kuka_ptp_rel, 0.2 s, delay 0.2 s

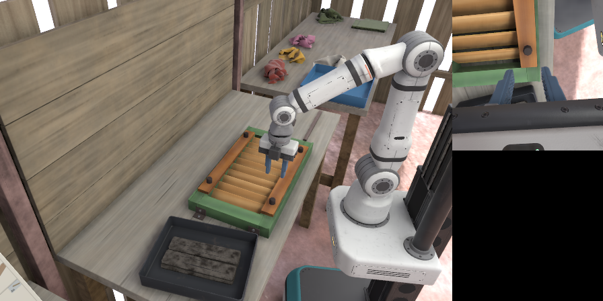R joints -6 -6 129 0 57 115, 383 35 1001, -1 -1 -100, -95 32 1, 40. Torso joints 426. Base. Camera 447 955 1733, 9 -81 -58, -99 -12 2

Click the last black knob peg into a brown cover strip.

END
